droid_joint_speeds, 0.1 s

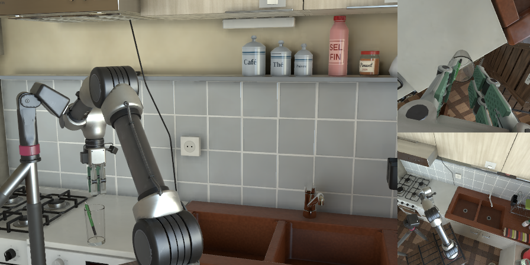R joints -95 33 83 1 65 -82, 270 543 1005, -1 -1 -100, -5 -100 1, 30. Camera -125 -977 1483, 46 87 -18, 88 -47 -2

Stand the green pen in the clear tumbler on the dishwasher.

[-0.06, -0.32, 0.21, 0.00, 0.11, 0.06, 0.55]
